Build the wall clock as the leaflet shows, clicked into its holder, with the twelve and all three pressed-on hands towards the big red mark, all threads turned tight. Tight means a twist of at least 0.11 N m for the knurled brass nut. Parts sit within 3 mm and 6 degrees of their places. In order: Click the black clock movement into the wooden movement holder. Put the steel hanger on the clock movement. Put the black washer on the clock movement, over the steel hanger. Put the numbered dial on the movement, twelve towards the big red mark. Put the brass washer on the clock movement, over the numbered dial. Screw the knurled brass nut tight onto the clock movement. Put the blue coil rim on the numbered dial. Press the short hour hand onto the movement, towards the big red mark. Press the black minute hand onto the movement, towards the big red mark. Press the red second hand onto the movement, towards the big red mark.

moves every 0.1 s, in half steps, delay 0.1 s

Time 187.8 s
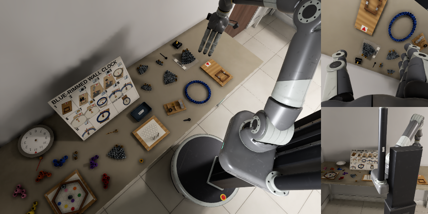C564 R582690454500600500456500410152t500408676i530590678m500590678r470590678e616580371

hold
B504500495
B515500481
R499500502 B529499462
R498502504 B540498448
B546498441
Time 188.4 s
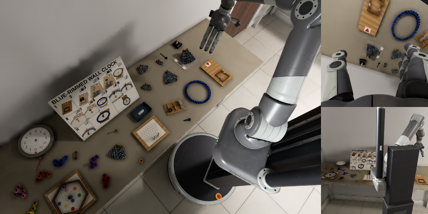C564 R589690463500600500447500415152t500408676i530590678m500590678r470590678e614580376

B547498441
B542498446
B532498457
B519499475
hold
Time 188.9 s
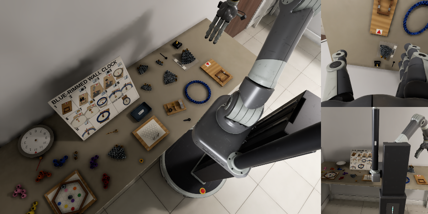C564 R601690477500600500433499426152t500408676i530590678m500590678r470590678e610580387

R496498497
hold
hold
hold
hold
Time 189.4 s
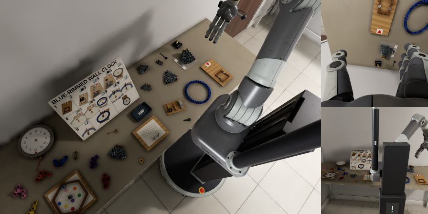C564 R600690477500600500433500426152t500408676i530590678m500590678r470590678e610580387

hold
Ri500504498r500504498
Ri500515493r500515493
Ri500524487r500524487
Ri500527483r500527483
Ri500521485r500521485
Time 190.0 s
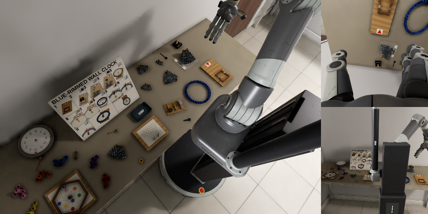C564 R600690477500600500433500426152t500408676i530608669m500590678r470608669e610580387

hold
hold
hold
R482514509t500503500m500498500
R462530522t500511500m500489500
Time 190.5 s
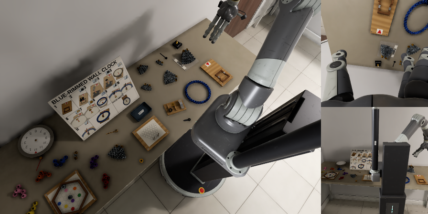C564 R600690477500600500433500426152t500407676i530624657m500590678r470624657e609581389

R442548535t500512500m500488500
R426560545t500510499m500489499
R417568550t500508499m500490499
R411572553t500507500m500489500
R408574554t500507500m500488500
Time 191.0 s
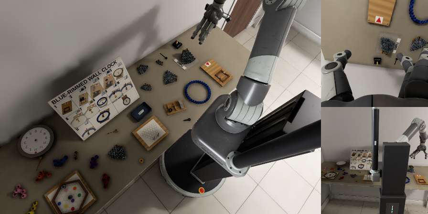C564 R581706488500600499433499426127t500422676i530624657m500573678r470624657e601595405

R411574553t500507500m500488500
R411572553t500507500m500488500
R411572553t500508500m500488500
R415568551t500508499m500488500
R422562546t500509500m500488497
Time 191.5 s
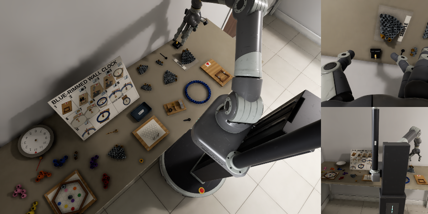C564 R556726503500600499433499426099t500432676i530624657m500554678r470624657e585619420

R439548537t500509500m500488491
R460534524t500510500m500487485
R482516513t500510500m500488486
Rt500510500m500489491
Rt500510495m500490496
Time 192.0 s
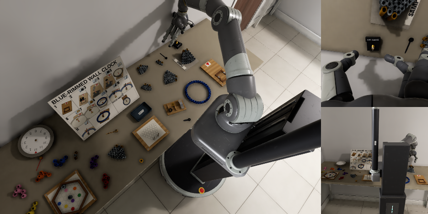C564 R544736510500600499433500426065t500445676i530624657m500534662r470624657e576632423

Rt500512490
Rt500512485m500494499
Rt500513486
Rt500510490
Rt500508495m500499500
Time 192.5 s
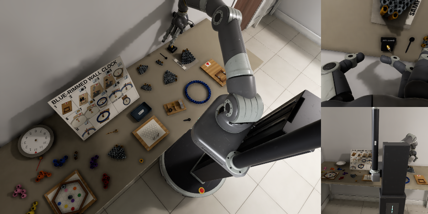C564 R544736510500600500433500426036t500464660i530624657m500524660r470624657e577631423

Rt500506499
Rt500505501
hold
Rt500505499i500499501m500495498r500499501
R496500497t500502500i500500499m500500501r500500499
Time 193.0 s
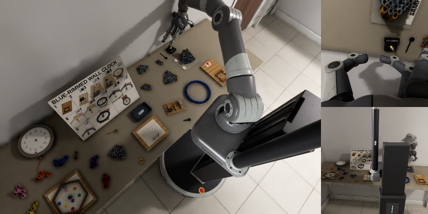C564 R544736510500600500433500426028t500472658i530624657m500524660r470624657e577631423

R486500486500502500500t500503499i500499501m500494498r500499501
R474500470502506500500t500500501i500501499m500502501r500501499
R463502456502508500500i500504496r500504496
R456502446500510500500i500503497r500503497
R461502451500508500500
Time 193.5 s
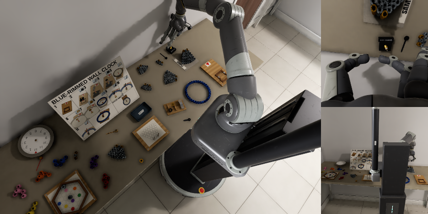C564 R538736502500600501430500429024t500474658i530623659m500522660r470623659e575623421

R471502465500506500500i500503497r500503497e497478491
R487502482
hold
R500500500
hold
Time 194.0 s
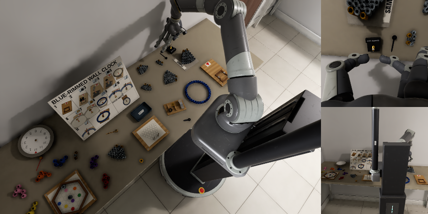C564 R533737496500600501427501432025t500474658i530622659m500523660r470622659e575620419

hold
hold
R504516501500488500500
R506534499500476500500
R506550499500466500500
R504554499500464500500
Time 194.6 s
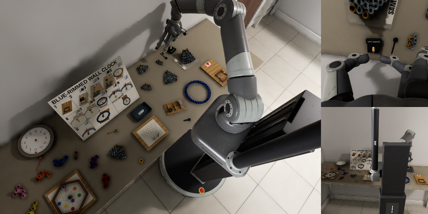C564 R534743496500600500439500421025t500474658i530622659m500523660r470622659e576624421

R502550498500478500500
R500540500
R500530500
R500522500
R500510500
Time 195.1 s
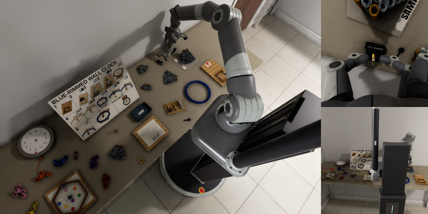C564 R534754496500600500447500415025t500474658i530622659m500523660r470622659e575631423

hold
hold
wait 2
R500502500t500506500i500502498m500495500r500502498
R500504498
Rm500495500
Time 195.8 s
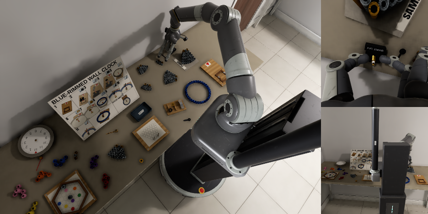C564 R534754496500600500447500415021t500476658i530622660m500521660r470622660e575631423

Rt500504500i500503497m500495500r500503497
Rm500495500
Rt500503499m500495500
Rt500504499m500495500
Rt500504499m500495500
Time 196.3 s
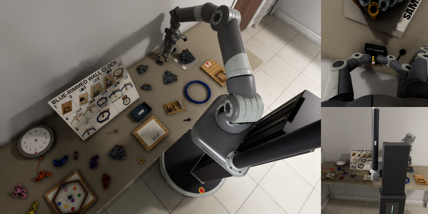C564 R534754496500600500447500415009t500482658i530621661m500514660r470621661e575631423

Rt500504500m500495500
Rt500500499m500498498
Rt500503498i500501499m500494496r500501499
Rt500506496i500497502m500490493r500497502
Rt500507496i500494505m500488493r500494505
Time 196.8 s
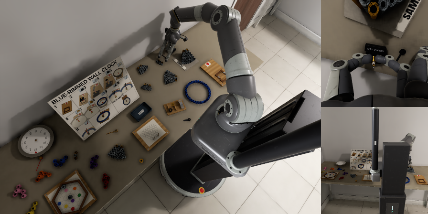C564 R534754496500600500447500415004t500484658i530620661m500511660r470620661e575631423

Rt500508496i500493505m500488493r500493505
Ri500495503m500487493r500495503
Rt500506497i500496503m500489495r500496503
Rt500503498i500493505m500493497r500493505
Ri500493504m500494497r500493504
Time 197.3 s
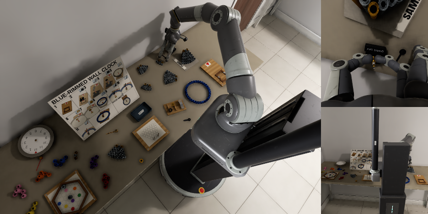C564 R534754496500600500447500415002t500484657i530610669m500510660r470610669e575631423

Ri500498501r500498501
Ri500501499r500501499
Ri500498501r500498501
R500498500t500504498
R500488500i500496502m500493496r500496502
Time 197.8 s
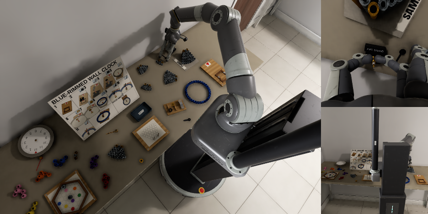C564 R534754496500600500447500415003t500484657i530604673m500510660r470604673e575631423

R502472500t500505498i500497502m500492496r500497502
R506448503i500497501r500497501
R515428506
R538414518
R562410528t500506497i500497501m500490495r500497501
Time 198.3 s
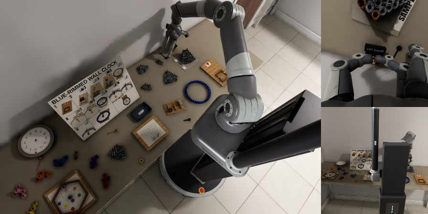C564 R537741497500600501447501415002t500484657i530599674m500510660r470599674e579621421

R583420536i500496502m500489494r500496502
R598436536498504500500t500507496i500496502m500487493r500496502
R600454534498520500500t500508496m500486492
R599468530500540500500
R592478523500560498500t500509496
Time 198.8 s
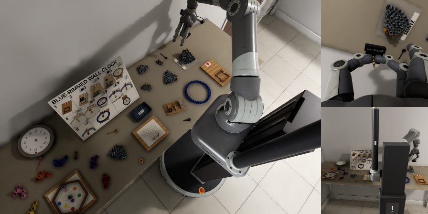C564 R561724506499600500438500421002t500484658i530595676m500510660r470595676e590616419

R587484516500574498500
R580492509500580500500e529498497
R577496502500580500500
R573498498500578500500
R568498491500578500500
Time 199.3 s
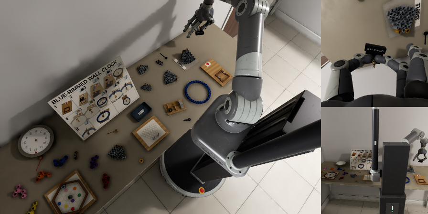C564 R586721509500600500401500489002t500485658i530595676m500510660r470595676e597615417

R565500484500580500500
R564498480500580500500
R559498473500578500500
R554498466500580500500
R551500462498580500500
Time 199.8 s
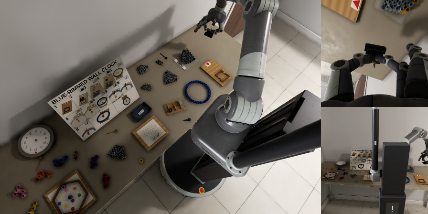C564 R601720504500600500417500555002t500485658i530595676m500510660r470595676e601608413

R547500457498580500500
R542500454500580500500
R536498449500580500500
R533498447500578500500
R529498446498578500500e496464475
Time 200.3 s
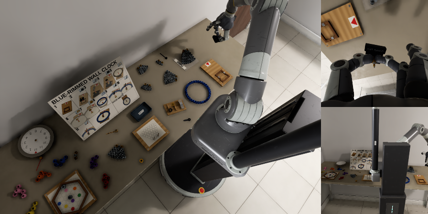C564 R613720491500600500479500598002t500485658i530595676m500510660r470595676e601598407

R525500443498580500500
R522500441500580500500
R518502440500580500500
R516502440498580500500
R514506437498580500500m500485490
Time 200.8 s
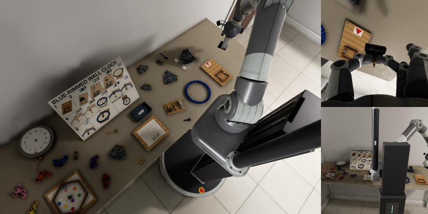C564 R620721475500600500553500585002t500485658i530595676m500510660r470595676e597589400

R512510437500580500500
R508512435500578500500
R508514435500578500500
R506522434500580500500
R504528434498580500500
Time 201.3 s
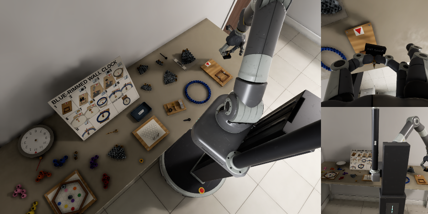C564 R623724457500600501597500523002t500485658i530595676m500510660r470595676e591583396

R502536436498578500500
R501546441500578500500
R501554454500572500500
R501556466500562500500e498526524
R501548480498544500500e502524523
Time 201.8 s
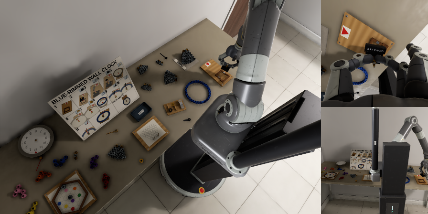C564 R623737442500600500588500452002t500485658i530595676m500510660r470595676e587587399

R501532492500528500500e499520518
R498516500500514498500e496510510
R498506500500506498500t500507496i500499500m500487492r500499500e499504504
Rt500504498m500491495
Rt500503498m500492495
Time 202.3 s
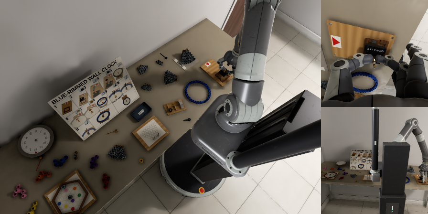C564 R623743440500600500577500436002t500485658i530594677m500510660r470594677e587590402

hold
hold
R500498498500520502500t500504498
R500498498500544502500
R500500498498562500500t500505498m500491495
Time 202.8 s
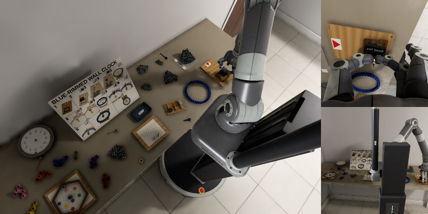C564 R624743440499600500565500424002t500484658i530594676m500510660r470594676e586590402

R500500500498574500500t500506497m500490494
R500498500498578500500t500507497m500488493
R502498498498578500500t500508496m500487492
R500500498498578502500m500486491
R500500498500578502500m500485491
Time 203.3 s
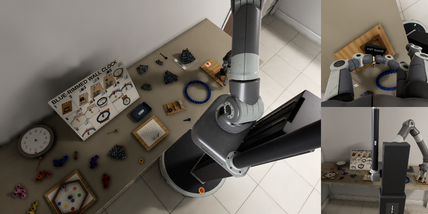C564 R624743440498600498497498400002t500485658i530594676m500510660r470594676e575595406

R502498498500576502500
R501498496500574502500
R500500498498560500500e481514505
R500500498498542500500
R502498498500524500500
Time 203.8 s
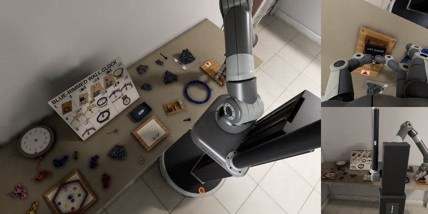C564 R624742439497600499440497420002t500485658i530594676m500510660r470594676e569599407

R500500498500510500500
R500500500500504500500t500507496m500487492
Rt500505498m500491495
Rt500504498m500493496
hold
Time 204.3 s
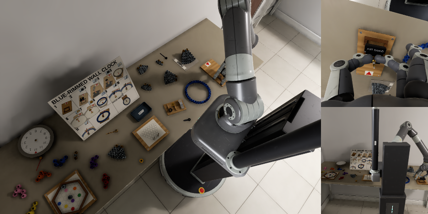C564 R624742439497600499436497424002t500484658i530594676m500510660r470594676e568600407

hold
R498514500m500492495
R496528499
R496530499
R498524500t500505498m500491495
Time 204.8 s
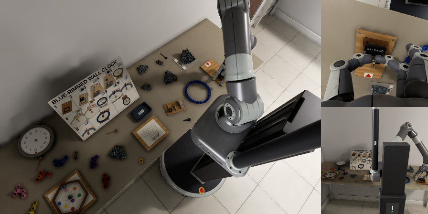C564 R623747439497600499436497423002t500484658i530594676m500510660r470594676e569603409

R500518498
R500514498
Rt500505497m500490494
hold
hold
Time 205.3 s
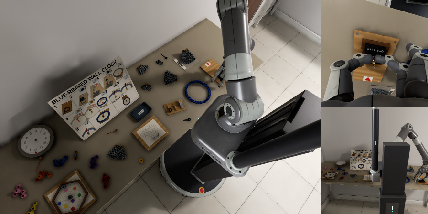C564 R623750439497600499436497423002t500484658i530594676m500510660r470594676e569605411

R500506500t500506497
R500512500m500489494
R500514500m500489493
R500516500m500488493
R500522500t500507497m500487493
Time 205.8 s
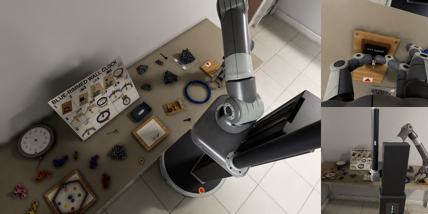C564 R623752439497600500436498423002t500485657i530594676m500510659r470594676e570606412

R498524500t500509496m500486493
R498528500m500485493
R498532498t500508497
R498532498
R498530498
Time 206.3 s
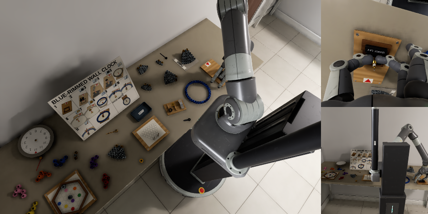C564 R624753439497600501436499423003t500485655i530594676m500512657r470594676e570606412

R498520498
R498510498
R498500498
R498492498
R500492500
R500494500m500487492
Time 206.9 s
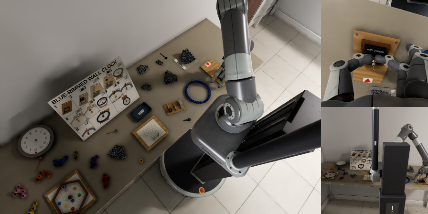C564 R623752439497600499436497423002t500484658i530594676m500510660r470594676e569606411

Rt500509495m500486491
hold
Rt500507496m500489493
R500498500t500502499m500496498
Rt500499500m500501500
R500494500t500497500m500502500
R498484500t500496500m500504500
R498466500500500498500t500495500m500504500
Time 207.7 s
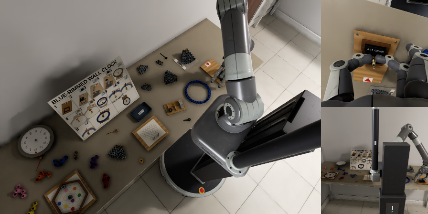C564 R623751439497600499436497423005t500483658i530594676m500512661r470594676e569605411

R498450498501500496500t500489500i500514493m500513499r500515493
R500446498501500496500t500493499i500520489m500511499r500520489
R500454500501500496500i500522486r500523485
R500474500i500516489m500503500r500516488
Rt500499500i500512491r500511491
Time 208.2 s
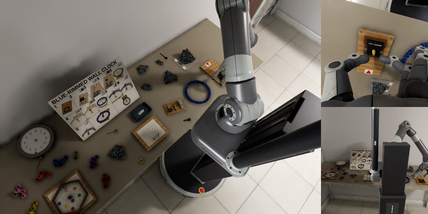C564 R623738439500600501436500423026t500474657i530614665m500524660r470615664e564597404

R500500500i500507494r500506495
Rr500504497
Ri500502498 B499500500
B491500500
B476500500
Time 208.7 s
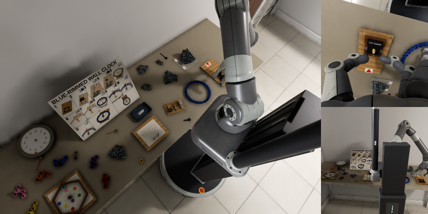C564 R623738439500600500436500423027t500473658i530624657m500524660r470625657e564597403

B461500494
B452501489
B449501490
B452502492
B461502493
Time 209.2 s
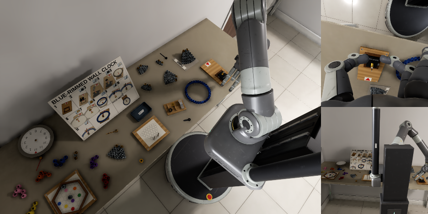C564 R640738423500600500436500423027t500473658i530625657m500524660r470625657e583597387

B475502495
hold
R495502503
hold
hold
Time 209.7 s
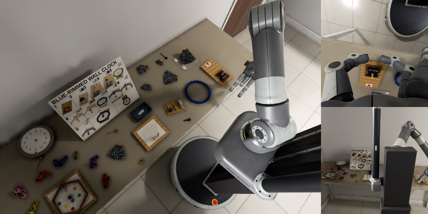C564 R648738418500600500435500424027t500473658i530625657m500524660r470625657e589597383

hold
hold
hold
hold
R481500493500490500500t500502500m500498500 B500500500
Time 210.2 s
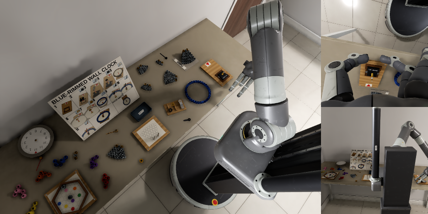C564 R648738417500600500435500424027t500473658i530625657m500524660r470625657e589597383

R458502485500476500500i500499501m500497499
R433502477500458500500t500505498i500495505m500491496r500497503
R416504471500444500500t500502500i500499501m500497499r500499500
R404504465500434500500t500505498i500495504m500493497r500497502
R403504462500428500500t500499501i500502498m500504502r500502498
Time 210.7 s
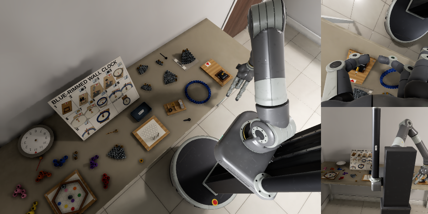C564 R632739412500600500467500406018t500477657i530622659m500518658r470622659e583589374

R407504463500426500500i500503497
R411506464498424500500e495470465
R413506464498424500500e497474467
R415504464500426502500m500501501
R415502464500426502500
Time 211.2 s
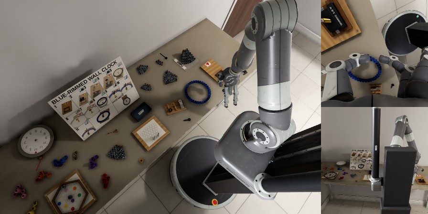C564 R606740402500600500539500408022t500476658i530624657m500522660r470625657e581582364

R416504465500426500500
R417506463498426500500
R415504460498426502500
R415502458500426502500
R415504458500426500500
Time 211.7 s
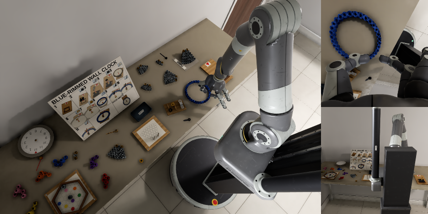C564 R583741391500600500590500457023t500476658i530625657m500522660r470625657e576579357

R410504455500426500500
R406504455500428502500
R410504453500434502500
R420504457500442500500
R437504466500458500500
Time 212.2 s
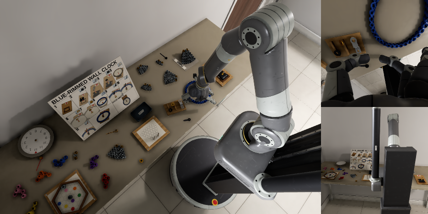C564 R558742379500600500597500524023t500476658i530625657m500522660r470625657e565579348

R457502475500474502500
R480500489498488502500
hold
R500500500500500500500
hold
